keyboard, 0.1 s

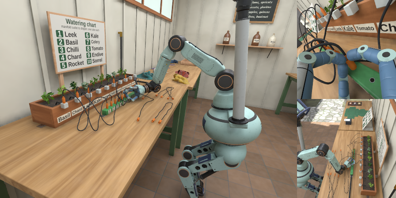R -143 367 1043, -83 13 -55, -18 86 47, 7, tips 0 -9 132, 14 1 133, -10 -1 129. Base. Camera 418, 2 35 94, 100 -6 0

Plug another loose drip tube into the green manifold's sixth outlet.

> r3 w1 z8 thumb 0 -6 2 index 6 3 3 middle -5 3 3
